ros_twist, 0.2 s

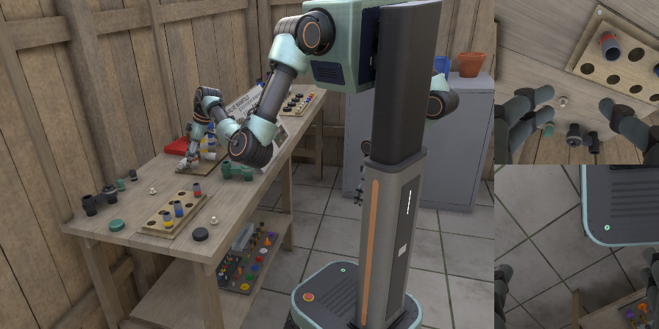R 119 -236 620, 0 0 -100, 0 100 0, 126, tips 0 -75 146, 12 74 147, -12 74 147. L 434 423 932, 24 31 -92, -80 61 -1, 44, tips 0 31 145, 12 -30 147, -12 -30 146. Base. Camera -625 957 1451, 72 -54 -43, -63 -78 -8

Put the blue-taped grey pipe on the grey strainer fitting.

right_twist: {linear: {x: 0.000, y: 0.000, z: 0.000}, angular: {x: 0.00, y: 0.00, z: 0.00}}
right_gripper: {position: 0.126}
right_thumb: {thumb_x: 0.000, thumb_y: 0.000, thumb_z: 0.000}
right_index: {index_x: 0.000, index_y: 0.000, index_z: 0.000}
right_middle: {middle_x: 0.000, middle_y: 0.000, middle_z: 0.000}
left_twist: {linear: {x: -0.159, y: 0.170, z: -0.062}, angular: {x: 0.00, y: -0.01, z: 1.66}}
left_gripper: {position: 0.044}
left_thumb: {thumb_x: 0.000, thumb_y: 0.000, thumb_z: 0.000}
left_index: {index_x: 0.000, index_y: 0.000, index_z: 0.000}
left_middle: {middle_x: 0.000, middle_y: 0.000, middle_z: 0.000}
cmd_vel: {linear: {x: 0.000, y: 0.000}, angular: {z: 0.00}}
